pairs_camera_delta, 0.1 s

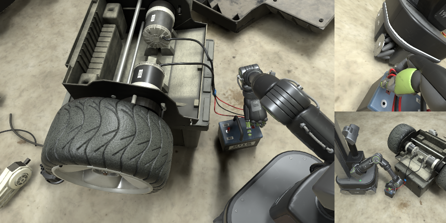R 363 39 1049, 19 45 87, 15 86 -48, 0, tips 26 44 113, 24 71 114, 6 50 63, -12 48 56, -37 112 79. Camera 1119, -10 -47 -88

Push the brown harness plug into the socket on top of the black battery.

position x=+6 y=+0 z=+7 rotation rx=+0.0 ry=-1.3 rz=-1.6 thumb thumb_x=+2 thumb_y=+22 thumb_z=-11 index index_x=-1 index_y=-14 index_z=-2 middle middle_x=+0 middle_y=+0 middle_z=+0 ring ring_x=+0 ring_y=+0 ring_z=+0 little little_x=+0 little_y=+0 little_z=+0
